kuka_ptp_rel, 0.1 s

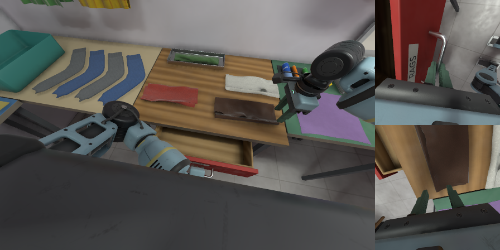R joints 104 50 -72 100 80 -97 -40, 529 -282 849, -1 -1 -100, 100 -3 -1, 46. L joints 92 4 -116 124 29 -103 36, 287 -5 688, 47 0 -88, -88 1 -47, 10. Torso joints 355. Base. Head 10 60. Camera 198 12 1239, 49 9 -87, 17 -98 0

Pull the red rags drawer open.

L: PTP_REL {A1 -0.25, A2 -0.02, A3 0.09, A4 0.23, A5 0.25, A6 -0.13, A7 0.11}
L: GRIP(0.0)
